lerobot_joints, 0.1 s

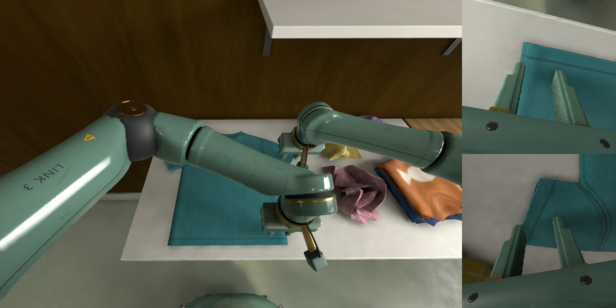R joints 79 43 -84 105 82 -92 92, 550 -191 789, 31 0 -95, 0 100 0, 32. L joints 93 -11 -105 98 -130 95 -97, 316 -120 788, 0 0 -100, 0 100 0, 32. Torso joints 238. Base. Head 0 52. Camera 185 0 1264, 61 0 -79, 0 -100 0
{"right_j1.pos": 79.5, "right_j2.pos": 42.6, "right_j3.pos": -83.9, "right_j4.pos": 105.0, "right_j5.pos": 82.5, "right_j6.pos": -91.9, "right_j7.pos": 92.4, "right_grip.pos": 29, "left_j1.pos": 92.5, "left_j2.pos": -11.4, "left_j3.pos": -104.5, "left_j4.pos": 97.7, "left_j5.pos": -130.1, "left_j6.pos": 94.9, "left_j7.pos": -97.2, "left_grip.pos": 29, "t1.pos": 237.7, "forward.pos": 0.0, "left.pos": 0.0, "turn_left.pos": 0.0, "pan.pos": 0.1, "tilt.pos": 52.1}

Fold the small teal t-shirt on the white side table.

{"right_j1.pos": 78.9, "right_j2.pos": 41.7, "right_j3.pos": -84.0, "right_j4.pos": 103.5, "right_j5.pos": 81.6, "right_j6.pos": -91.1, "right_j7.pos": 91.8, "right_grip.pos": 29, "left_j1.pos": 91.9, "left_j2.pos": -11.6, "left_j3.pos": -105.2, "left_j4.pos": 97.2, "left_j5.pos": -130.5, "left_j6.pos": 94.3, "left_j7.pos": -97.0, "left_grip.pos": 29, "t1.pos": 237.7, "forward.pos": 0.0, "left.pos": 0.1, "turn_left.pos": 0.0, "pan.pos": 0.1, "tilt.pos": 52.1}
